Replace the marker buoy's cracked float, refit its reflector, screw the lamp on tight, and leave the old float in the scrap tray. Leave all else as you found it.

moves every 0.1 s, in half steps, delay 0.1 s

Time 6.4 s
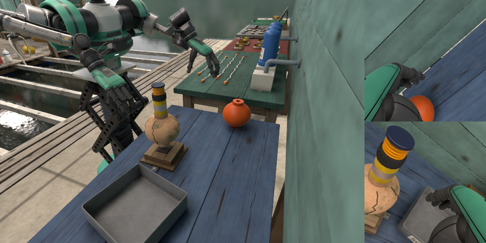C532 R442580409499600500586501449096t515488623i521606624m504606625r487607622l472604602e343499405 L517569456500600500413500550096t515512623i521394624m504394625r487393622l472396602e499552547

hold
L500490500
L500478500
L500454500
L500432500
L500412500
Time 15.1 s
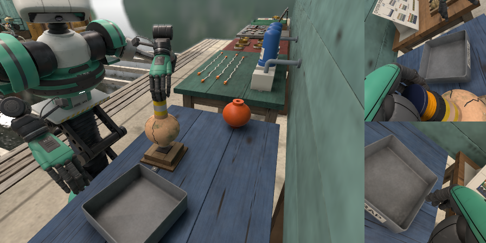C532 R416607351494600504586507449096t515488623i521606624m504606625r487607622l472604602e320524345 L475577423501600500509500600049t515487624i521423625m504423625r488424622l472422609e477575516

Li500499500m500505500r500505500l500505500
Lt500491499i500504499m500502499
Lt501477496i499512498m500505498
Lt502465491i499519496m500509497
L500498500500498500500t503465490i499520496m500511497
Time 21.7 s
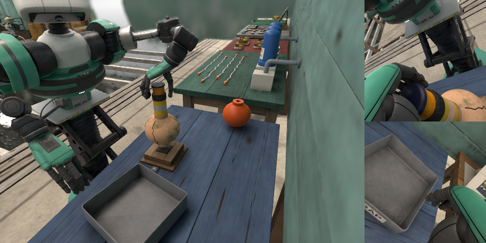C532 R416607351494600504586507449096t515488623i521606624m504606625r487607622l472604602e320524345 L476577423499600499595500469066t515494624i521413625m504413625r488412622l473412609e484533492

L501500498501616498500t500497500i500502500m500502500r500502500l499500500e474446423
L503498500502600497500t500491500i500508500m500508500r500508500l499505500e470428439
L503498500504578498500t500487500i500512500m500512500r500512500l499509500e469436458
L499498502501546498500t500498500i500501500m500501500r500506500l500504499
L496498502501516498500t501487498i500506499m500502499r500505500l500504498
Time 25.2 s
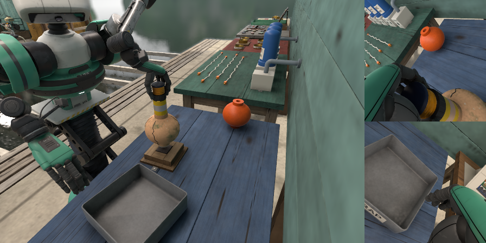C532 R416607351494600504586507449096t515488623i521606624m504606625r487607622l472604602e320524345 L475577422500600500435500424044t516481624i521422625m504422625r488428622l473426609e463496481

L500500503500388500500t501488498i499508499m500504499e499522453
L502502504502408501500t500498500i500501500m500501500e474498457
L500502503502436501500t500501500i500499500m500499500r500499500l500499500e450474460
L500500503501466498500i500498500m500498500r500498500l500498500
Lt501500500i500497500m500497500r500497500l500497500
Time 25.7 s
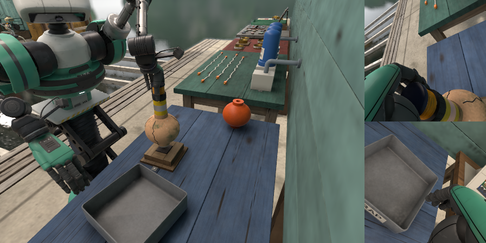C532 R416607351494600504586507449096t515488623i521606624m504606625r487607622l472604602e320524345 L475577423499600501498501400047t515484624i521421625m504422625r488427622l473425609e459496472

Lt501501500i500497500m500496500r500497500l500497500
L502500501t501508500i500493500m500493500r500490500l500490500
Lt501509500i500495500m500495500r500489500
Lt500507500i500498500l500494500
Lt499502500l500497500
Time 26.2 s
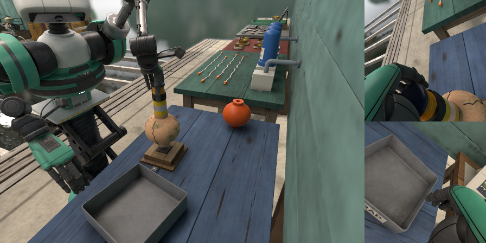C532 R416607351494600504586507449096t515488623i521606624m504606625r487607622l472604602e320524345 L475577423500600501500501400063t516493625i521415625m504415625r488415622l472414610e457495470

L500498500t499499500
hold
Lt500499500
L502500501
hold
L500500500500502500500t500502500i500498500m500498500r500498500l500498499
L500500500500520500500e507500510
L498500499499546502500
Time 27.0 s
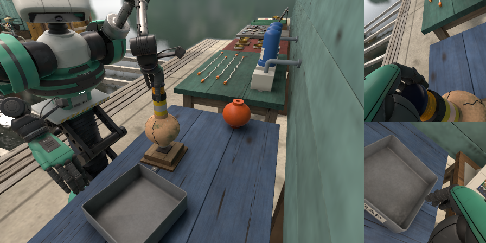C532 R416607351494600504586507449096t515488623i521606624m504606625r487607622l472604602e320524345 L476577423500600501498501400064t515493624i521414625m504413625r488413622l473412610e458495471

L498500499499576502500e511492530
L498500499500600500500e519494546
L498498499500614500500e534504563
L498498499500618500500
L498500499500616500500
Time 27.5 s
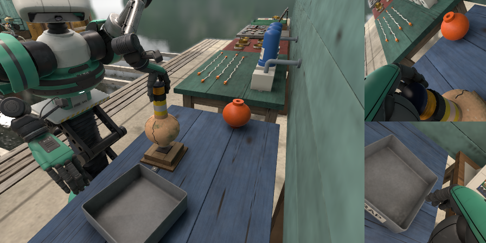C532 R416607351494600504586507449096t515488623i521606624m504606625r487607622l472604602e320524345 L475577422500600501428500430066t515494624i521413625m504413625r488412622l473413610e463495484

L497498498500616500500
L496500499499616502500e522508604
L496500502499618502500
L498500503500616500500e522536621
L498500503500616500500
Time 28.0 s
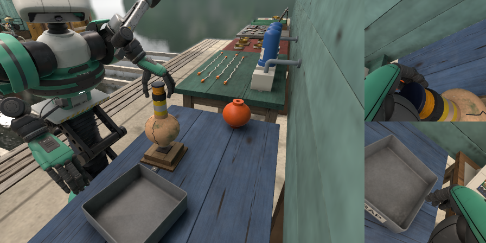C532 R416607351494600504586507449096t515488623i521606624m504606625r487607622l472604602e320524345 L474577422500600501403500526066t515494624i521413625m504413625r488412622l473413610e469499509

L497500500499612502500e525578609
L499500502500606503500
L502500504499600502500
L503500502499594502500
L502500501499592502500e518568523
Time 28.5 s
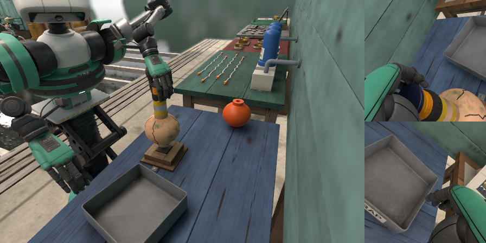C532 R416607351494600504586507449096t515488623i521606624m504606625r487607622l472604602e320524345 L474577423501600501464500593066t515494624i521413625m504413625r488412622l473413610e473516530

L502500501500594503500e529582501
L503502502500598503500e532578483
L503500502500604503500
L500500503500612503500
L502498501500616503500
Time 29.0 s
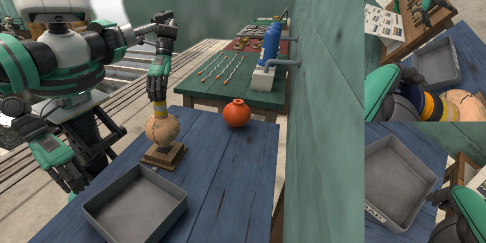C532 R416607351494600504586507449096t515488623i521606624m504606625r487607622l472604602e320524345 L474577423501600501547499588066t515494624i521413625m504413625r488412622l473413610e480531524

L502500501500618503500e526518405
L503500500502620501500
L503500500502620501500e510500389
L503502500502618501500e501488392
L503500500501618498500
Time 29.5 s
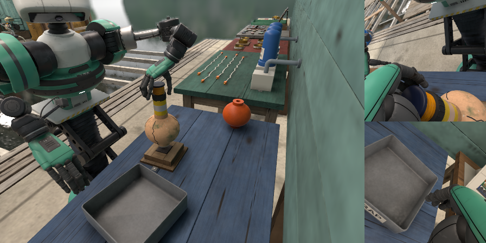C532 R416607351494600504586507449096t515488623i521606624m504606625r487607622l472604602e320524345 L475577424500600500600500505066t515494624i521413625m504413625r488412622l473413610e484533499

L501500498501618498500e487482405
L501500498503618500500i500501500m500501500e476456419
L503498500504604498500t500494500i500506500m500506500r500506500l499502499e470432435
L503498500502584497500t500488500i500512500m500512500r500511500l499507499e468430455
L502498501502556497500t500489500i500511500m500512500r500512500l500508499e477452474
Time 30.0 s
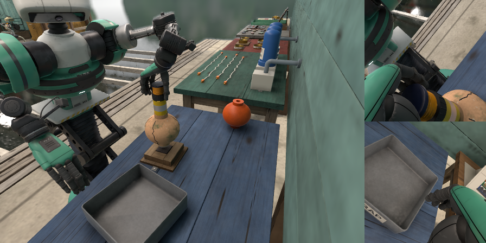C532 R416606351494600504586507449096t515488623i521606624m504606625r487607622l472604602e320524345 L475577423499600500561500421059t515491625i521417625m504416625r488416622l473415610e479522481

L502498501501526498500t500496500i500505500m500505500r500505500l500503499
L502496501500492500500t500498500m500499500r500505500l500505500
L502498501500460500500t501483497i499508499m500503499e503500512
L499498502501428498500t502469493i499515497m500507498
L498498503501402498500t504465490i499519496m500509498e511498550
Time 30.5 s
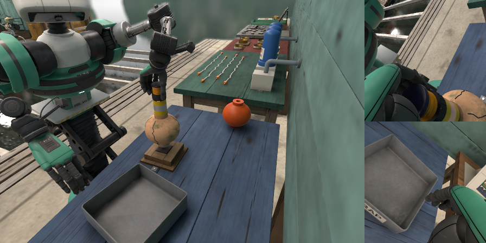C532 R416607351494600504586507449096t515488623i521606624m504606625r487607622l472604602e320524345 L475576423500600500561500421045t514483624i521424625m504424625r488427622l472425609e478520482

L498498503498386499500t504470492i499517496
L497498505498382499500i499519496m501511498r500504500l500504500
L495498504498382499500t504475494i500517497m501510498
L496498502500382500500t504479496i500514498m501508499
L496500502500380500500t504484497i500512498m500506499
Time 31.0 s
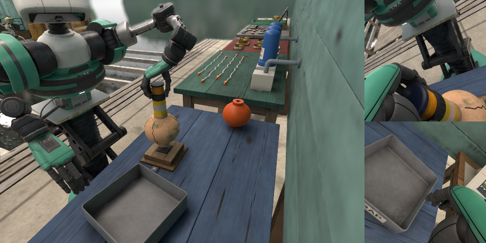C532 R416607351494600504586507449096t515488623i521606624m504606625r487607622l472604602e320524345 L475576423501600501600499506043t514482624i521424626m504424625r488431622l472429609e481521503

L496500502498380499500t504488498i499509499m500505499e483490606
L496500502498382499500t504491499i499508499e470474604
L497500500498382499500t503492499i499507499m500504499
L497500500498386499500t503491499e457454567
L496500499498396499500t503489499i500508499
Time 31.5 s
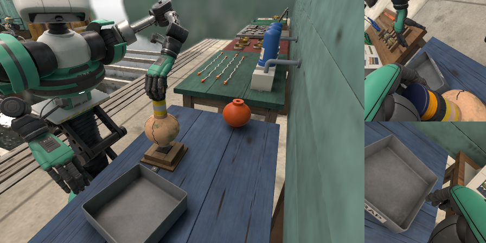C532 R416607351494600504586507449096t515488623i521606624m504606625r487607622l472604602e320524345 L475576423500600501546499589045t514484624i521424626m504424625r488431622l472429609e474515525

L496500499498404499500t503486498i500509498m501505499e445418515
L497500498500414497500t503485498
L498500499501422498500i499509499
L498500499501426498500t504483497m500505499e433406452
L500502500501422498500i499510499e448430453
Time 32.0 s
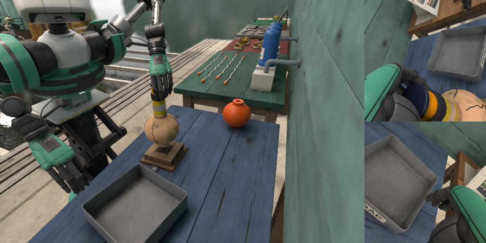C532 R416606351494600504586507449096t515488623i521606624m504606625r487607622l472604602e321524345 L474576423500600501472499596044t514484625i521425625m504425625r488431622l472429609e460493522

L500502500501420498500e475462455
L500502500501416498500t503485497e503490455
L500502497501404498500t503486498i500510498e523506443
L500502497500390497500m500504499e540522423
L501500496500384497500t502486498e551536408
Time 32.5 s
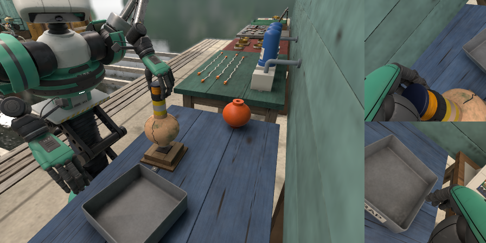C532 R416607351494600504586507449096t515488623i521606624m504606625r487607622l472604602e321524345 L475576422500600500413500550044t515484624i521424625m504425625r488431622l472429609e461490509

L501500498501382498500e536530398
L501500498500382500500t502485497m501505499
L500500500501382498500
L500500500501382498500t503484497e484508405
L500500500501382498500t503483497i499511498
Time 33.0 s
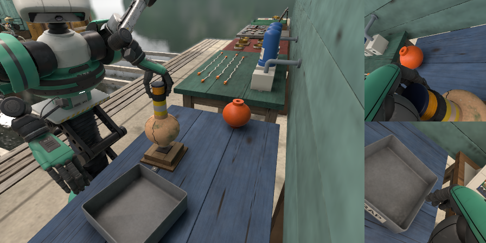C532 R416607351494600504586507449096t515488623i521606624m504606625r487607622l472604602e320524345 L475576422500600500412500452044t515483624i522424625m504425625r488431622l472429609e463495485

L502500501500382500500t503482497i499512498m500506499
L502500501500384500500t503486498i499509499m500505499e502526450
L500500503500402500500t501495500i500503500m500502500e486508458
L499500502501426498500t500501500i500499500m500499500r500499500l500499500e456480459
L500500500500458500500t500501500i500499500m500498500r500498500l500498500e458476470
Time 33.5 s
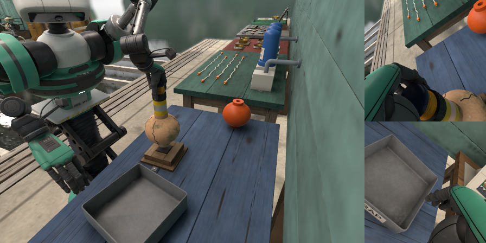C532 R416607351494600504586507449096t515488623i521606624m504606625r487607622l472604602e320524345 L475576423500600500480500402045t515484624i521424626m504424625r488431622l472429609e462498474

L501500498500482500500t500501500i500498500m500498500r500497500l500497500
L502500501t501502500i500498500m500497500r500497500l500497500
Lt501505500i500494500m500495500r500493500l500493500
Lt500506500i500493500m500493500r500487500l500486500
Lt500505500r500488500
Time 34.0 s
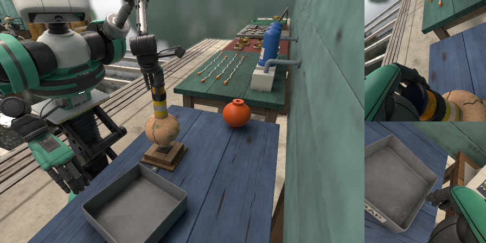C532 R416607351494600504586507449096t515488623i521606624m504606625r487607622l472604602e320524345 L476576423500600501500501400052t515487624i522420626m504420626r488426622l472424609e457495471

hold
L500498500500504500500
L500500500500526500500t500502500i499498500m500497500r500497500l501499500e512504511
L500500500500552500500
L498500499500582500500l500499500
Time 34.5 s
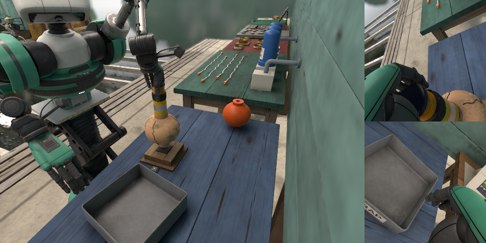C532 R416607351494600504586507449096t515488623i521606624m504606625r487607622l472604602e320524345 L476576423500600501493501400063t515493624i521414626m504414625r488414622l472412609e458495471

L498498499500604500500i500499500e516492546
L497498498502616501500e538506567
L498500499499616502500
L498500499499616502500
L497500500500616500500
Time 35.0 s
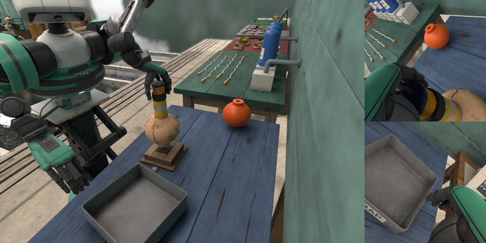C532 R416607351494600504586507449096t515488623i521606624m504606625r487607622l472604602e320524345 L475576422499600500413500450066t515494624i521413626m504412625r488412622l472411609e464495489

L496498499500616500500e522512604
L496498499500616500500
L497500500499618502500e520540620
L498502503499616502500
L499500504499610502500
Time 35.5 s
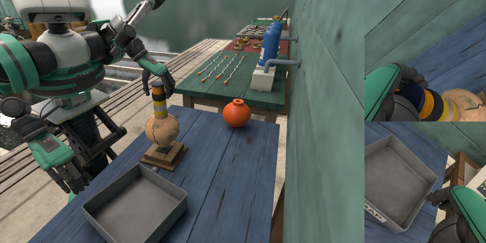C532 R416607351494600504586507449096t515488623i521606624m504606625r487607622l472604602e320524345 L474576422500600501413500549066t515494624i521413626m504412625r488412622l472411609e470502516

L499500504499604502500e511562584
L502500501499600502500
L500498500499596502500e519572543
L502500501500594503500e530592519
L503502502500596503500e535598503
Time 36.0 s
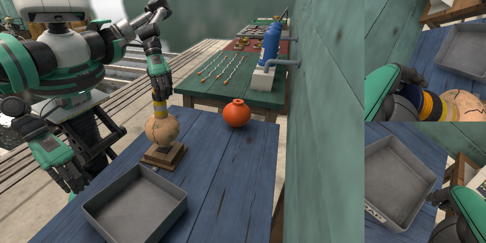C532 R416606351494600504586507449096t515488623i521606624m504606625r487607622l472604602e320524345 L474576423501600501475500597066t515494624i521413626m504412625r488412622l472411609e473515530

L505502503500602503500
L503500502500608503500
L502498501500614503500
L500500500500618503500
L502500501500618503500e524514401
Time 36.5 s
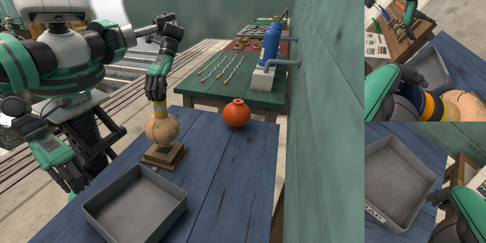C532 R416606351494600504586507449096t515488623i521606624m504606625r487607622l472604602e320524345 L474576424501600501561499580066t515494624i521413626m504412625r488412622l472411609e481531523

L502500501502618501500
L503500500500618500500e508498393
L503500500502618501500e499490391
L503500500503618500500
L501498498501618498500e483468407
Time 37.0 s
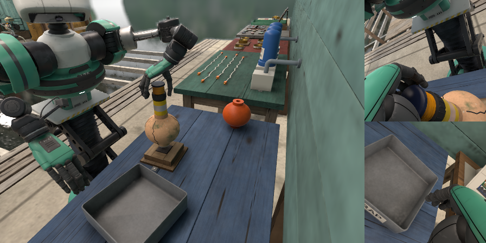C532 R416607351494600504586507449096t515488623i521606624m504606625r487607622l472604602e321524345 L475576424499600499599500489066t515494624i521413626m504412625r488412622l472411609e484533498

L502500497501616498500t500497500i500501500m500502500r500502500l500501500e473440421
L504498498502600497500t500492500i500507500m500508500r500507500l500507500e465424438
L503498500502578497500t500488500i500511500m500512500r500511500l500511500e470438456
L502498501501546498500t500490500i500511500m500511500r500511500l500510500
L500500500501516498500t501493499i500503499m500502499r500505500l500504500e493488490
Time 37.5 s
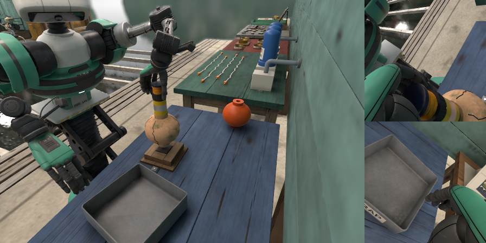C532 R416606350494600504586507449096t515488623i521606624m504606625r487607622l472604602e320524345 L475576423500600500553500415052t515486624i521419626m504420626r488419622l473418609e478521481

L500496500501480498500t501481497i500507499m500502499r500502500
L499498502500450500500t502468492i500514498m501506498e503494517
L498498503500420500500t503466490i499517497m501509498
L498498503500396500500t504467490i499521496m500513497r500502500l500501500e514500556
L499498504500384500500t504471491i499520495m500513497r500505500l500505500
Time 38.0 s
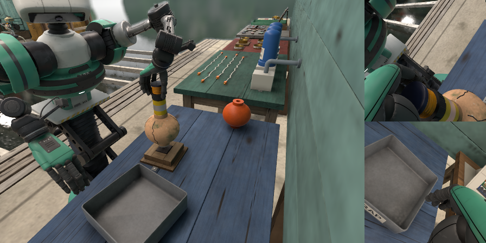C532 R416607351494600504586507449096t515488623i521606624m504606625r487607622l472604602e320524345 L475576423500600501577500436043t514480624i521422626m504422625r488424622l473423609e479520485

L498498503498380499500t504474493i499517497m500512498
L496500502498382499500t504478495i499514498m501509498
L494500501500380500500t504481496i499511498m501507498e507520611
L494500501499380502500t503484497i499510499m501506499
L496500499498380499500t502486498i500509499
